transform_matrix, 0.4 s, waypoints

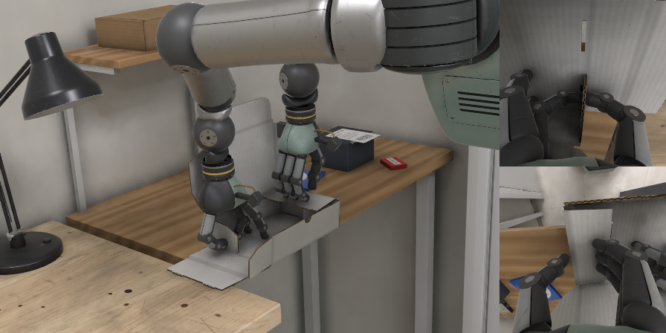R 540 -131 78, 5 -7 -100, 0 100 -7, 39, tips 0 -30 145, 23 23 145, 0 27 146, -23 28 147. L 581 60 10, 0 -5 -100, 5 100 -5, 0, tips 0 10 127, 23 -80 144, 0 -5 130, -23 -81 144. Base. Camera -353 1012 616, 64 -70 -32, -75 -66 -6
right matrix: -0.998 0.003 0.055 0.540 -0.001 0.998 -0.067 -0.131 -0.055 -0.067 -0.996 0.078; gripper: 0.039; thumb: 0.000 -0.030 0.145; index: 0.023 0.023 0.145; middle: 0.000 0.027 0.146; ring: -0.023 0.028 0.147
left matrix: -0.999 0.047 0.000 0.581 0.047 0.997 -0.054 0.060 -0.003 -0.054 -0.999 0.010; gripper: 0.000; thumb: 0.000 0.010 0.127; index: 0.023 -0.080 0.144; middle: 0.000 -0.005 0.130; ring: -0.023 -0.081 0.144
base: 0.000 0.000 0.000

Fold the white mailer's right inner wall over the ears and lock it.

right matrix: -0.998 0.004 0.056 0.541 0.000 0.997 -0.071 -0.134 -0.056 -0.071 -0.996 0.065; gripper: 0.041; index: 0.023 0.036 0.149; middle: 0.000 0.029 0.147
left matrix: -0.999 0.044 -0.008 0.580 0.044 0.998 -0.039 0.061 0.006 -0.039 -0.999 -0.001; thumb: 0.000 -0.005 0.118; index: 0.023 -0.078 0.145; middle: 0.000 0.019 0.110; ring: -0.023 -0.078 0.145
